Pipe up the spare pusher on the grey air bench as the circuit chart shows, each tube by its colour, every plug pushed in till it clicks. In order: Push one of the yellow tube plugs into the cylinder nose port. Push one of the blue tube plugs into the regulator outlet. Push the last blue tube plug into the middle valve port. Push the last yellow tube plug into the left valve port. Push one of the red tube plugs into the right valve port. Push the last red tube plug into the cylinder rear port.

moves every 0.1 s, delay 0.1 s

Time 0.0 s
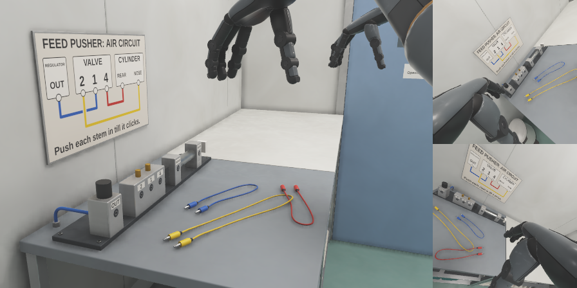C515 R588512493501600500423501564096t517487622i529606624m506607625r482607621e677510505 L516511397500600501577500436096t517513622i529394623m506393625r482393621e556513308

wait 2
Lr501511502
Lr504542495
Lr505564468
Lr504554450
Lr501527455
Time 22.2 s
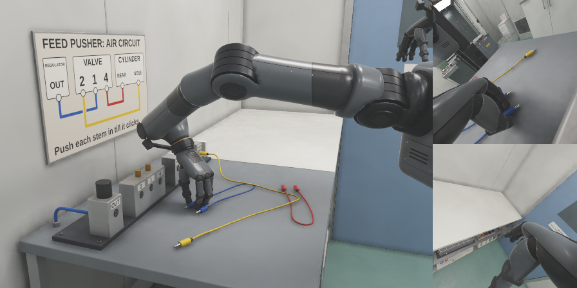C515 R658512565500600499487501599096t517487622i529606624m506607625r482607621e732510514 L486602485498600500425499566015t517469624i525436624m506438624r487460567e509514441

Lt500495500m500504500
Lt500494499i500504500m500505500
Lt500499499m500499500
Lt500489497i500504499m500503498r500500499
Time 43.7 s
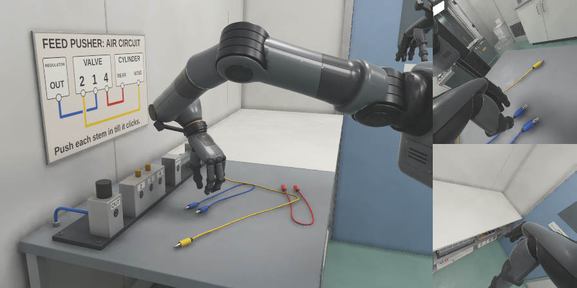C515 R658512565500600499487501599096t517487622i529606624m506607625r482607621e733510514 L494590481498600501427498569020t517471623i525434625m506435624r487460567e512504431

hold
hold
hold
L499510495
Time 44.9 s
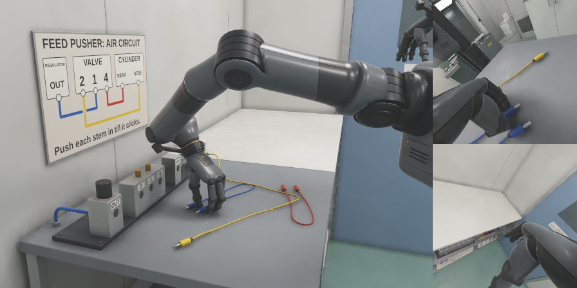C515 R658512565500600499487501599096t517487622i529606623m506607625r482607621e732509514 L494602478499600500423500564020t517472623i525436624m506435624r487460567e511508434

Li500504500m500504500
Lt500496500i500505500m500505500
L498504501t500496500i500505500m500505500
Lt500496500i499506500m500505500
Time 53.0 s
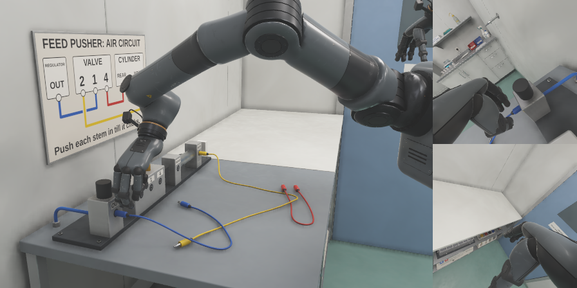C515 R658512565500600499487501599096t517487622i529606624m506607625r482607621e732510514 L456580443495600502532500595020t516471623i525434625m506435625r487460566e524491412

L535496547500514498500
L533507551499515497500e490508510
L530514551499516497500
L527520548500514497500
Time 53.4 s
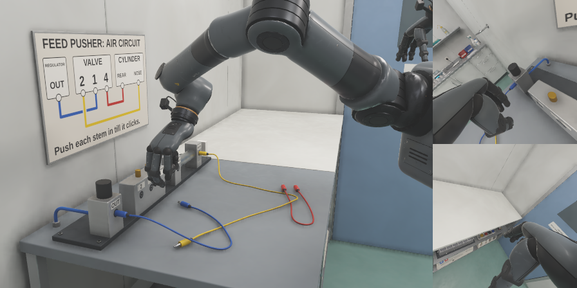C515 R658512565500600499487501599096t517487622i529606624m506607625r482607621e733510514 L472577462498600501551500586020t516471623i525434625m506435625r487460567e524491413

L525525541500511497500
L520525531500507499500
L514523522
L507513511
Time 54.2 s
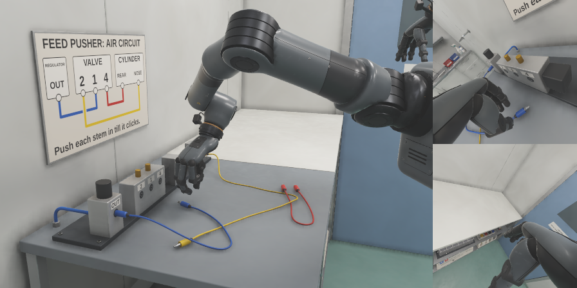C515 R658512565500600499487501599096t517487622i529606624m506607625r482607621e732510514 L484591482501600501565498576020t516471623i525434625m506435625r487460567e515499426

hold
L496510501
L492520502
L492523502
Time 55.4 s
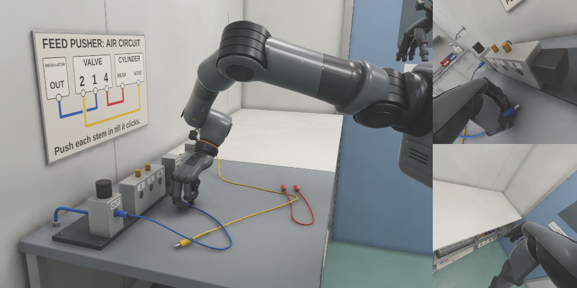C515 R658512565500600499487501599096t517487622i529606624m506607625r482607621e732510514 L481602483501600501565499576016t517470624i525436625m506438625r487460567e512504431

Lt500494500i499507500m500505500
Li499507499m500505500
Lt500501500i499508499m500501500
Lt500494498i500506498m500503498
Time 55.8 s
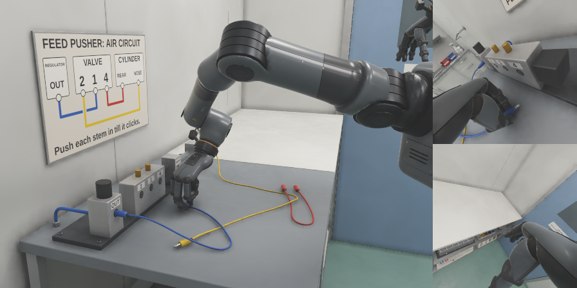C515 R658512565500600499487501599096t517487622i529606624m506607625r482607621e732510514 L481602483500600501565499576009t517467624i525440626m506442625r487460567e513504431

Lt501484495i499508497m500506497r500500498
Lt503475491i499511495m500510495r500500497
Lt504474490i499513495m500511495
Lr500500497
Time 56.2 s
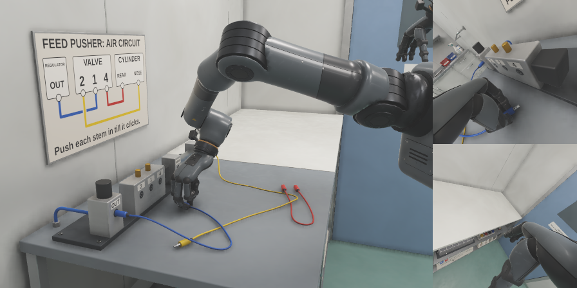C515 R658512565500600499487501599096t517487622i529606623m506607625r482607621e732510514 L481602483501600501565499576006t516465624i525442625m506443624r487460564e512504431

Lr500500497
hold
Lr500500497
L502502501
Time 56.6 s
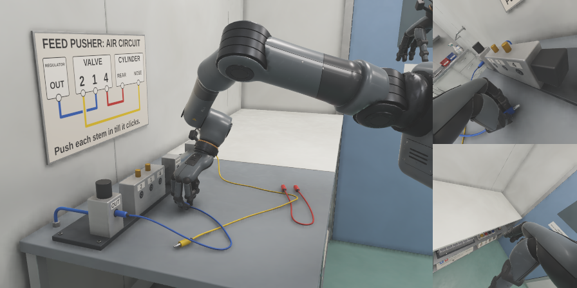C515 R658512565500600499487501599096t517487622i529606624m506607625r482607621e732510514 L481602483501600501565499576006t516465624i525441625m506443624r487460561e512504431

L505497499
L509488498501499499500t503477491r500499497
L512477495503493498500
L515470491505486496500
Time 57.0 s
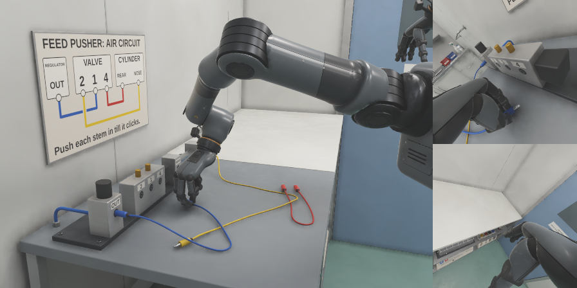C515 R658512565500600499487501599096t517487622i529606624m506607625r482607621e732510514 L484599483502600502564497577006t516465624i525442625m506443625r487459558e513502430

L514470484507480494500
L510474478509478494500r500498499e516484470
L504484474508481496500
L499494474506486497500
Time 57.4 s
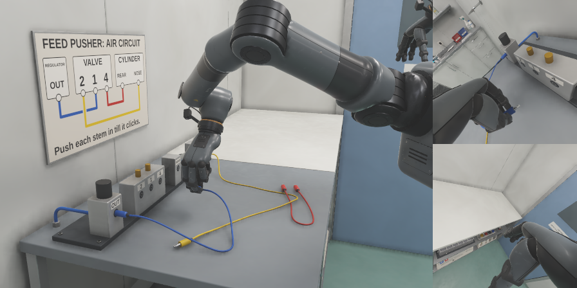C515 R658512565500600499487501599096t517487622i529606623m506607625r482607621e732510514 L489587475506599515539484591006t516465624i525442625m506443625r487458557e519495419

L498499483503493498500
L499500495501498499500
hold
hold
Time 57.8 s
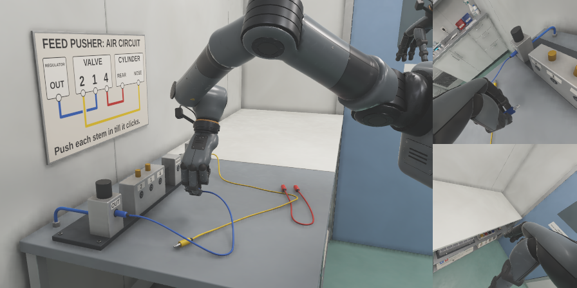C515 R658512565500600499487501599096t517487622i529606624m506607625r482607621e732509514 L488586470507598519529479593006t516465624i525442625m506443625r486457556e523492413

hold
L488502503
L476504506500499500500
L470505509499498500500
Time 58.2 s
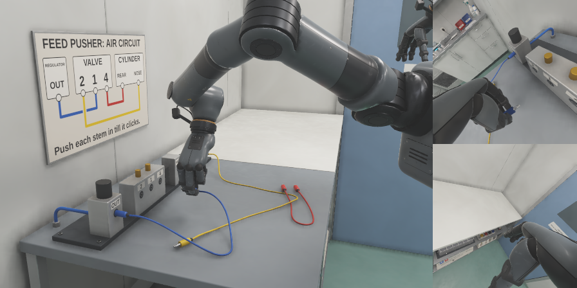C515 R658512565500600499487501599096t517487622i529606624m506607625r482607621e733509514 L485587471507598519529479593006t516465624i525442625m506443625r486457556e522493414

L469505510499498500500t504476490
L472503509
L476500508500499501500
L482499506
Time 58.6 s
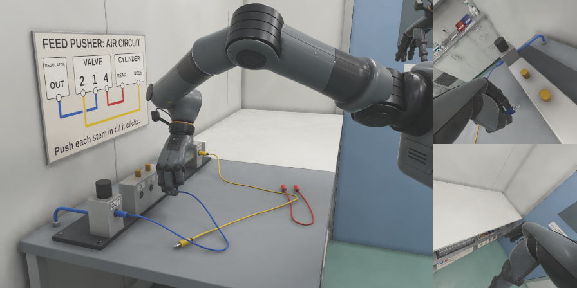C515 R658512565500600499487501599096t517487622i529606624m506607625r482607621e733509514 L472589475507598518527480594005t516464623i525442625m506443625r486457556e517497422

L487500504
L490500503
L492500503
L492500503
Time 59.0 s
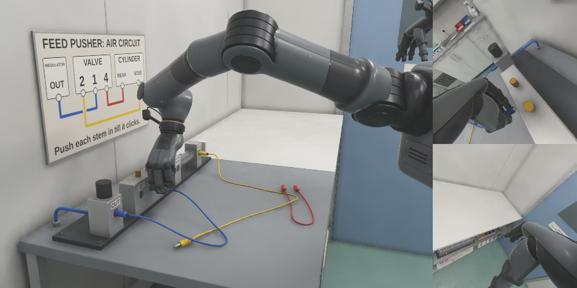C515 R658512565500600499487501599096t517487622i529606624m506607625r482607621e733509514 L466589477507598519526480594005t516464623i525442625m506443625r486457556e515500425

L492500503
L490499504
L489499505
L489499506t505477491m500512494
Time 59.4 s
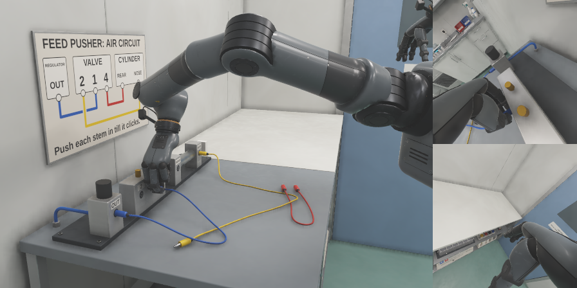C515 R658512565500600499487501599096t517487622i529606624m506607625r482607621e733509514 L464588478507598518526481595005t515464623i525441625m506442625r486457556e514501428

L488499507
L491499507502500502500
L492499507502500504500
L492499505502499506500
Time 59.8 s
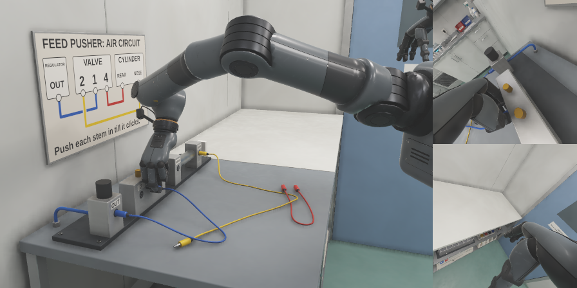C515 R659512564500600500487500599096t517487622i529606624m506607625r482607621e732509514 L463588478506598519525481595005t516464623i525441625m506442625r486457556e513502429

L493499504503499508500
L495499503t504478491i499514495
L498500502
L501501500501501500500
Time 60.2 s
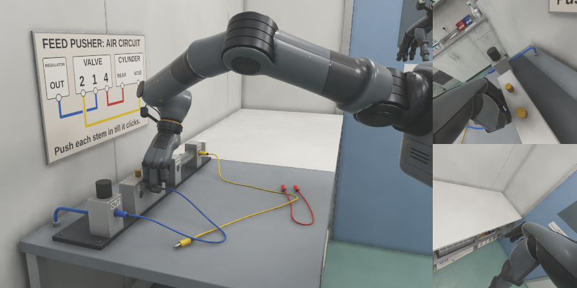C515 R659512564500600499487501599096t517487622i529606623m506607625r482607621e732509514 L463588478499598520526481595005t515464623i525441625m506442625r486457556e514501427

L503500499500501498500
L503500499
L503500500t503480492i499513495m500511495
L503500500500500499500t503478491i499514495
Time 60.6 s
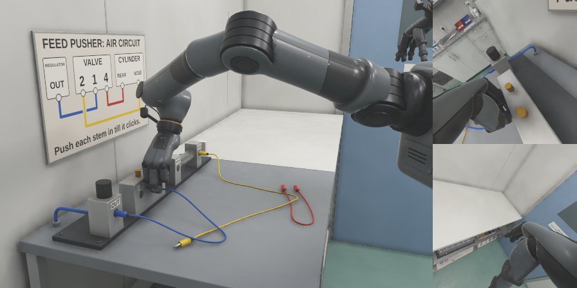C515 R658512565500600499487501599096t517487622i529606624m506607625r482607621e733509514 L463588478500598520526480594005t516464623i525441625m506442625r486457556e515500426

R500500500
R500500500 L503500499
Lt502483494i499511496m500509496
Lt501494498i500504499m500503499
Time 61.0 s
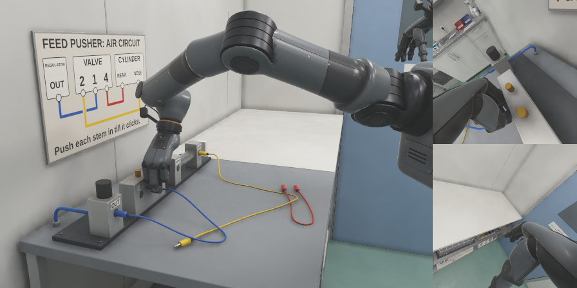C515 R658512565500600499487501599096t517487622i529606624m506607625r482607621e732509514 L463588478501598521526480594005t516464623i525441625m506442625r486457556e515500426

L503500500t500501500i500499500m500499500
Lt500501500i500498500m500498500
Lt500501500i500498500m500498500
R501500500 Lt500502500i500498500m500498500
Lt500506500i501494500m500495500r500501502
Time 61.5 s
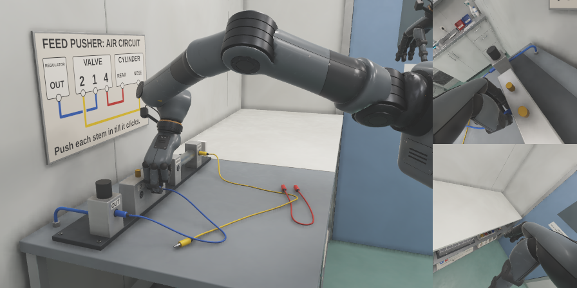C515 R658512565500600499487501599096t517487622i529606624m506607625r482607621e732509514 L464588478501598521526480594009t517466624i525439626m506440625r486457556e515500426

Lt500507500i501494499m500495500r500501505
Lt500504500i500496499r500501505
Li500499499r500501505
L501498499i500501500m500499499r500501505
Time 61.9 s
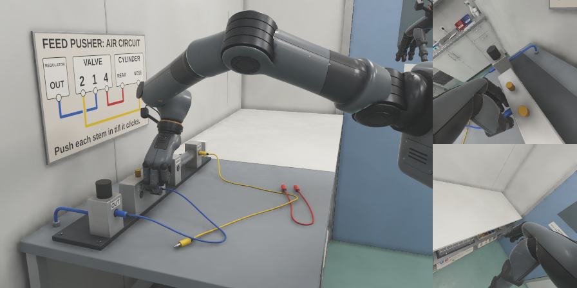C515 R658512565500600499487501599096t517487622i529606624m506607625r482607621e733509514 L464588478501598520526480594021t517472624i525434625m506435625r487458560e515500426

L504488496r500501505
L509477491500498500500r500501504
L518473485498489500500
L526474482496480499500e508493485
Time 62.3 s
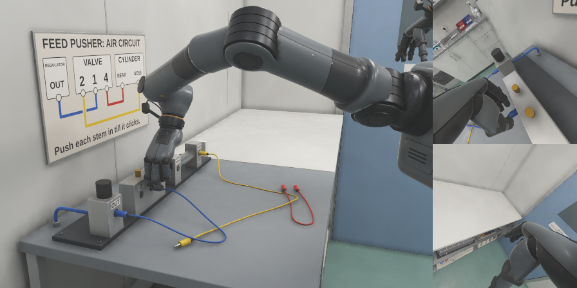C515 R658512565500600499487501599096t517487622i529606624m506607625r482607621e732509514 L466583476501598520525480595020t517472624i525434625m506434624r487459566e517497423

L528483481496474499500
L526493480496471498500
L523500479495471497500
L522504479495471496500
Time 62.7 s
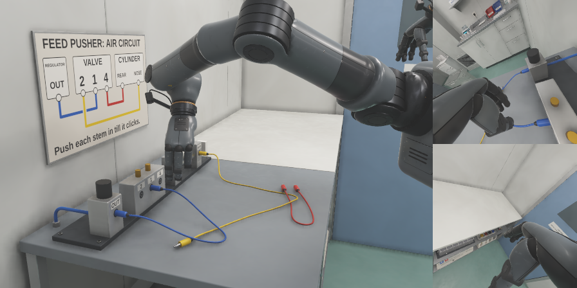C515 R658512565500600499487501599096t517487622i529606624m506607625r482607621e733509514 L477576467495599514490486598020t517472624i525435625m506434624r487460567e520494417

L521507478496471496500
L521511477496471496500
L521517477497471496500
L520522477497473496500e503501494
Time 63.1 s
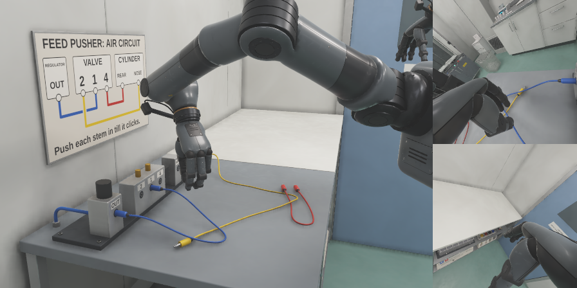C515 R658512565500600499487501599096t517487622i529606624m506607625r482607621e733509514 L486578458496600505448494585020t517472624i525435625m506434624r487460567e522493415

L517525480498481497500e501502495
L513524485499490498500e500501498
L507515492500496499500
hold
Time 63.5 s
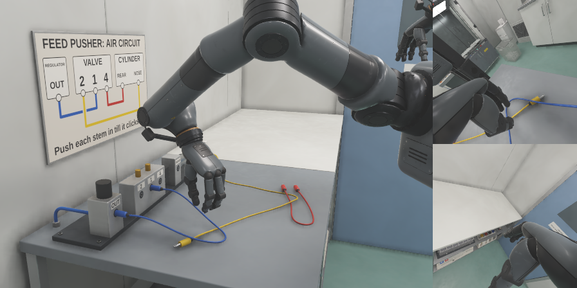C515 R658512565500600499487501599096t517487622i529606624m506607625r482607621e733509514 L494589449499600501425499566020t517472624i525435625m506434624r487460567e522493413

hold
L500499499
L500501498t500497500i500503500m500502500
L499510495t500498500i500501500m500501500
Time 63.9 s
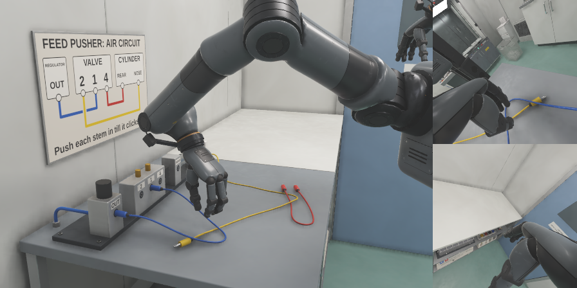C515 R658512565500600499487501599096t517487622i529606624m506607625r482607621e733509514 L494590448499600501425499566020t517472624i525435625m506434624r487460567e523493413

L498519492t501492498i500504499m500503499r500500498
L498522493t500498500i500502500m500503500r500501500
L499521494499500500500t501495498i500504499m500502499r500500499
L500517497t500502501i500501500m500500501r500500501
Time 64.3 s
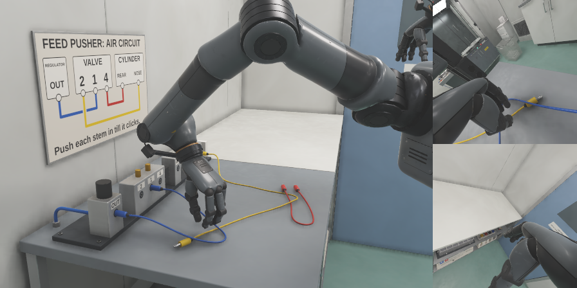C515 R658512565500600499487501599096t517487622i529606624m506607625r482607621e733509514 L494597446499600501425499566012t517466623i525438624m506437624r487460566e521494415

L500512499t500498500i500501500m500501500
L500507500t500493498i500504499m500504499r500499498
Lt500499500i500500501m500501500r500500501
Lt500501501i500501501m500501501r500500501
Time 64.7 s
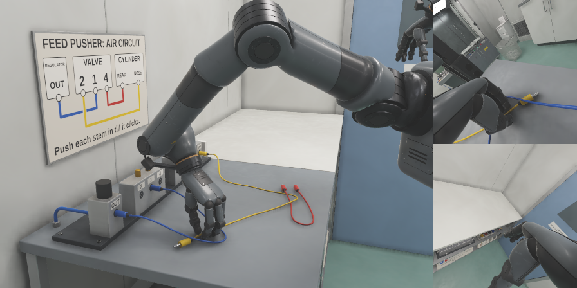C515 R658512565500600499487501599096t517487622i529606624m506607625r482607621e733509514 L494602445499600500425500566009t517465623i525440624m506439624r487460566e519496417

Lt500501502i500502501m500503501
Li500504500
Lt500496500i500505500m500505500
Lt500495500i499506500m500505500
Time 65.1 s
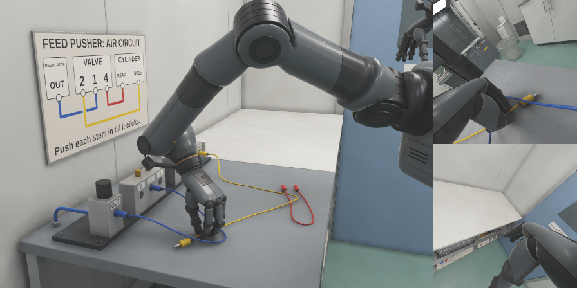C515 R658512565500600499487501599096t517487622i529606624m506607625r482607621e733509514 L494602445499600500425499566005t517464624i524443625m506442625r487460567e519496417

Lt500495500i500505500m500505500
Lt500495500i499506499m500505500
Lt500493499i499506498m500506499
Lt500496499m500506499
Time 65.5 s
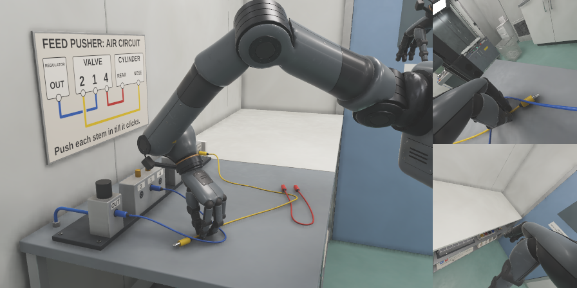C515 R658512565500600499487501599096t517487622i529606624m506607625r482607621e733509514 L494602444499600500425499566000t517462625i524446626m506446625r487460567e519496417

Lt500492497m500503498r500500499
Lt501485495i499509497m500506497r500500497
Lt502478492i499512496m500508495
Lt502477491i499513495m500509495r500500497
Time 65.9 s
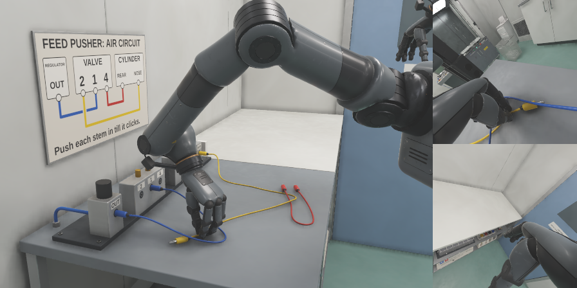C515 R658512565500600499487501599096t517487622i529606623m506607625r482607621e733509514 L494602445499600500425499566000t517461624i524447625m506449625r487460566e519496417

L498500503500505500500r500500497
L497498505500512500500r500500497
L497497506500516500500r500500497
L497498505500517500500r500500497
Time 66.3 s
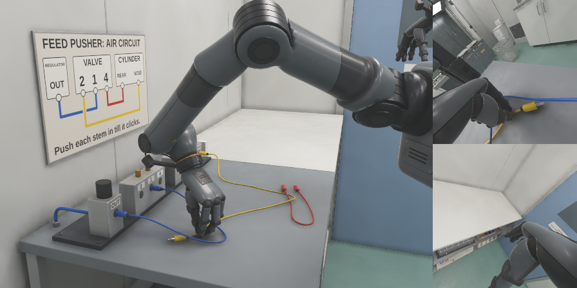C515 R658512565500600499487501599096t517487622i529606624m506607625r482607621e733509514 L493602446499600500430499572000t517460624i524448625m506450624r487460562e519496418

L497499504500517500500
L498500504500517500500r500499497
L498500504500517500500
L498500504500518500500
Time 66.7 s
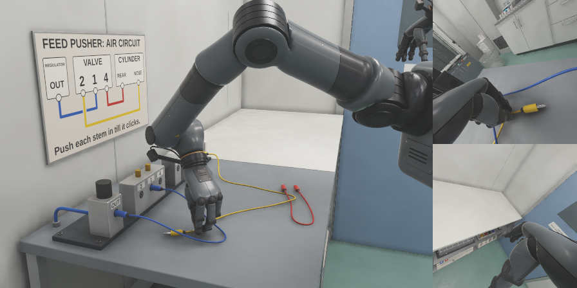C515 R658512565500600499487501599096t517487622i529606623m506607625r482607621e733509514 L492601448499600501452499587000t517460624i524448625m506450624r487459559e519496419

L498500504500518500500r500499499
L497499504500517500500e501500497
L498499504500517500500r500499499e501501497
L498500504500517500500r500499499
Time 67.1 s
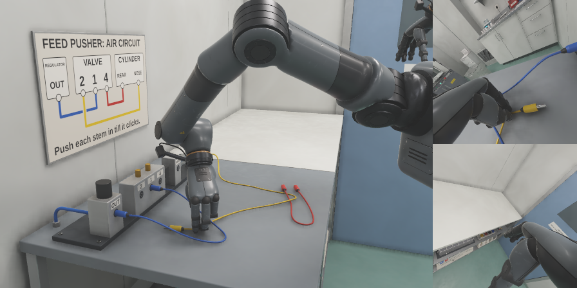C515 R658512565500600499487501599096t517487622i529606624m506607625r482607621e733509514 L491601449500600501477499597000t517460624i524448625m506450624r487458557e519496419

L498501504500517500500
L497500504500517501500
L497500505500517501500
L497500506500516500500t502479492m500507496
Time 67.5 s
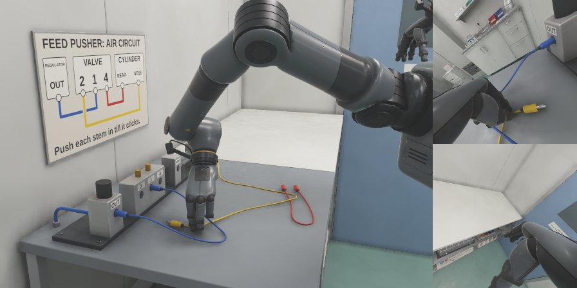C515 R658512565500600499487501599096t517487622i529606624m506607625r482607621e732510514 L489601451500600501503499600000t517460624i524448625m506450624r486457556e519495418

L498500504500510500500t501486495i500506498m500502498r500501502
Lt500501498i500495499m500492500r500503506
Lt500510499i501489499m500485500r500502506
Lt500513500i501485500m500485501r500501505
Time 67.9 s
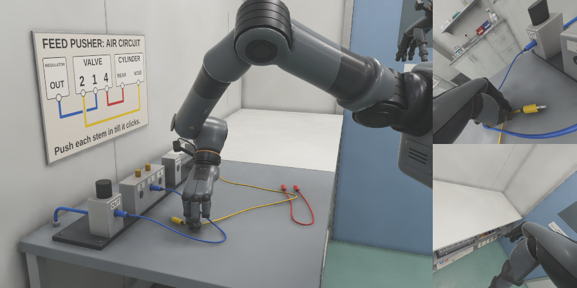C515 R658512565500600499487501599096t517487622i529606624m506607625r482607621e732510514 L488601453500600501519498598000t517460624i524447625m506449624r487458558e519495418

Lt500513500i501488499m500489501r500500506
Lt500506500i500495500m500496500
Lt500501500
L500498500i500501500m500501500
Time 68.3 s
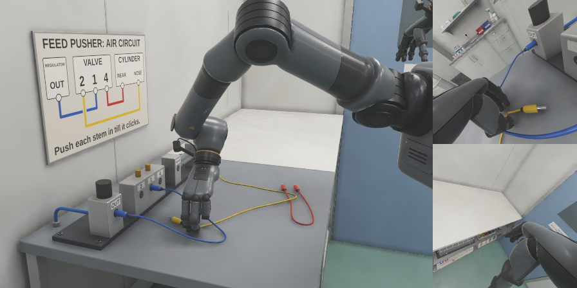C515 R658512565500600499487501599096t517487622i529606624m506607625r482607621e732510514 L489601453500600502519498598022t517473623i525433624m506434625r487460566e519495418

L499489500i500501500
L497480500500498500500
L493478500500492500500
L488480501500486500500
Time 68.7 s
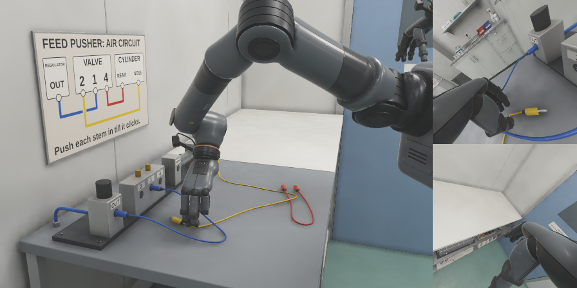C515 R658512565500600499487501599096t517487622i529606623m506607625r482607621e732510514 L488597453500600502517498598021t517472624i525434624m506435624r487460567e521493416

L483486502500485500500
L481492502500487500500
L488496502500492500500
L496499501
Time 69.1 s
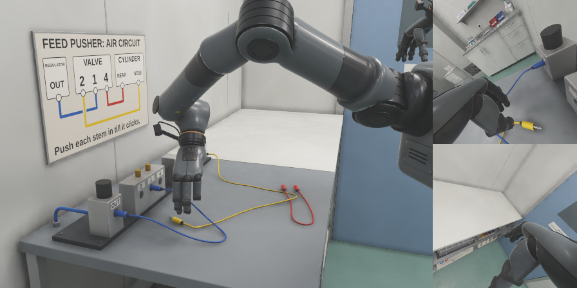C515 R658512565500600499487501599096t517487622i529606624m506607625r482607621e732510514 L481590454500600502497498600021t517472624i525434624m506435625r487460567e520494417

hold
hold
L501500502500511500500
L501500504500521500500e503499493
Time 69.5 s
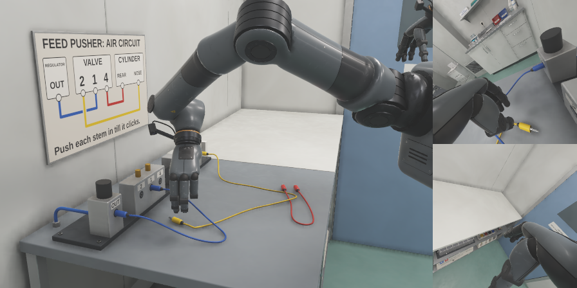C515 R658512565500600499487501599096t517487622i529606624m506607625r482607621e732510514 L480590454500600502494498600021t517472624i525434624m506435625r487460567e520495418

L501500505500525500500
L501499505500525500500
L501500503499524500500
L501500504500524500500
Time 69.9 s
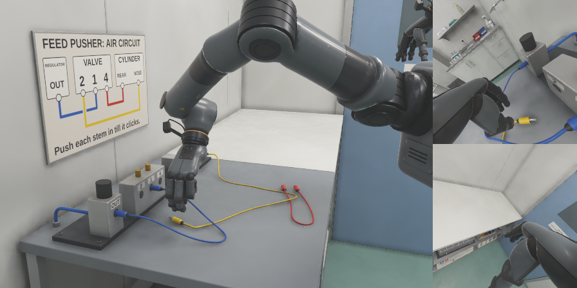C515 R658512565500600499487501599096t517487622i529606624m506607625r482607621e733509514 L481590456501600502529498596021t517472624i525434624m506435625r487460567e522493415

L502500505500524500500
L502500505500521500500
L501500503500513500500
L500499501
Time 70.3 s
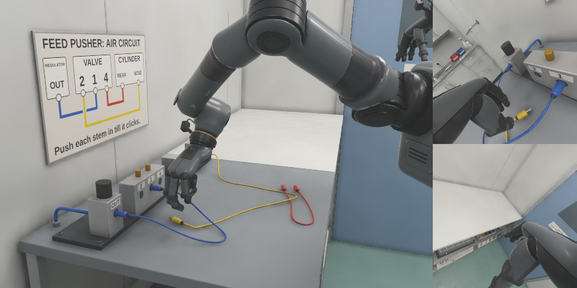C515 R658512565500600499487501599096t517487622i529606624m506607625r482607621e733509514 L481590458502600501561498580021t517472624i525434624m506435625r487460567e525490412

hold
hold
L497510502
L493521503
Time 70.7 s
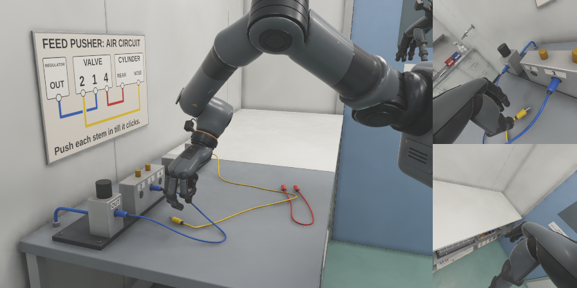C515 R658512565500600499487501599096t517487622i529606624m506607625r482607621e733509514 L481590458502600501563498577021t517472624i525434624m506435625r487460567e525490412

L493524503
L495522502
L497517501
L500512500
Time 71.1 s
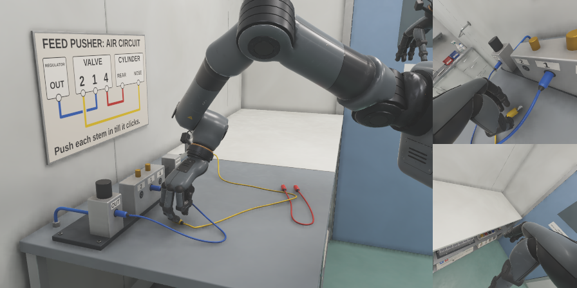C515 R658512565500600499487501599096t517487622i529606623m506607625r482607621e733509514 L479600460502600501563498577021t517472624i525434624m506435625r487460567e520494417

L501507500
hold
hold
Lt500498500i500501500m500502500
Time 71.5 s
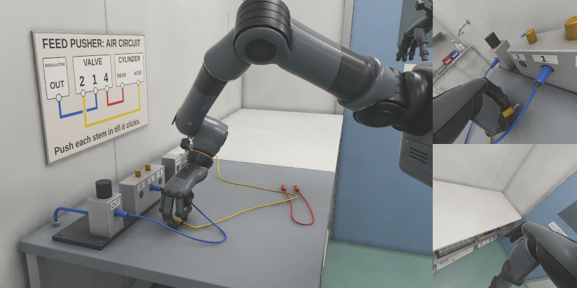C515 R658512565500600499487501599096t517487622i529606624m506607625r482607621e733509514 L478602460501600501563498578020t517472624i525435624m506435624r487460567e519495419

Lt500495500i500503500m500505500
hold
Lt500495500i500504500m500505500
Lt500495500i500504500m500505500
Lt500495500i500504500m500505500
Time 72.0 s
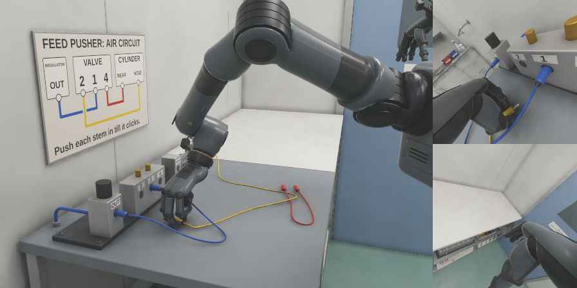C515 R658512565500600499487501599096t517487622i529606624m506607625r482607621e733509514 L478602460501600501563498577014t517469624i525437624m506440624r487460567e519495419

Lt500494500i500504500m500505500
Lt500499499i500504500m500499500
Lt500496499i500499500m500501499
Lt501487496i500503499m500505498r500500499
